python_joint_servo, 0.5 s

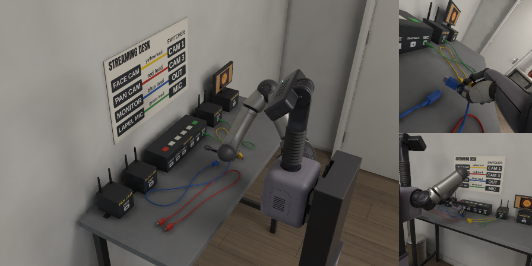R joints 135 29 31 133 82 91 7, 401 -221 43, 34 -21 -92, -9 -98 19, 0, tips 19 42 102, 18 56 106, 4 34 54, -8 32 49. Torso joints 756. Base. Camera -260 1089 1164, 43 -71 -56, -85 -52 0
arm.servo_j([2.364, 0.504, 0.545, 2.321, 1.429, 1.582, 0.128])
arm.gripper.move(0.000)
arm.move_thumb(0.019, 0.042, 0.102)
arm.move_index(0.018, 0.056, 0.106)
arm.move_middle(0.004, 0.034, 0.054)
arm.move_ring(-0.008, 0.032, 0.049)
torso.move(0.756)
base.move(0.000, 0.000, 0.000)

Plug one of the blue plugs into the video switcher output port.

arm.servo_j([2.567, 0.908, 0.506, 2.227, 1.475, 1.341, -0.269])
arm.move_thumb(0.019, 0.046, 0.100)
arm.move_index(0.018, 0.051, 0.105)
arm.move_middle(0.004, 0.033, 0.054)
